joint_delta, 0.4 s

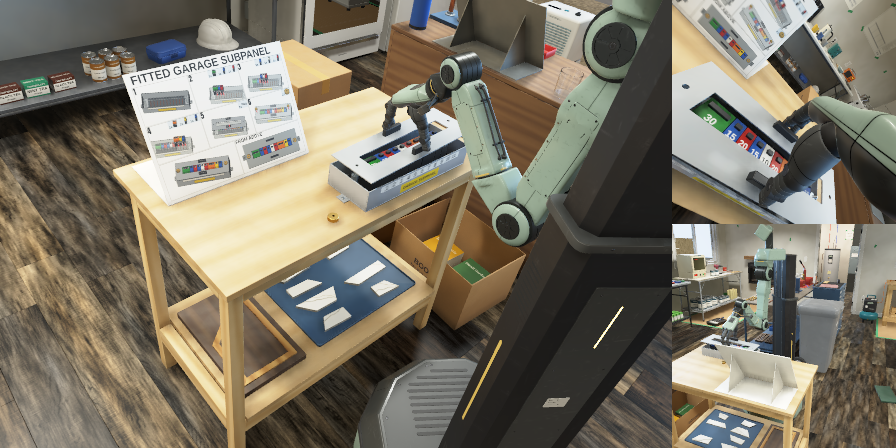R joints -31 2 136 -6 -99 -12, 465 209 124, 13 -16 -98, 81 59 1, 112, tips 19 -10 148, 31 122 150, 8 120 150, -13 51 67. Torso joints 618. Base. Camera -681 572 797, 75 -14 -64, -9 -99 10

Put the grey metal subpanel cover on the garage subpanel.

R520497492533504512486t502543502i499481504m500486501r500499501 B500500500
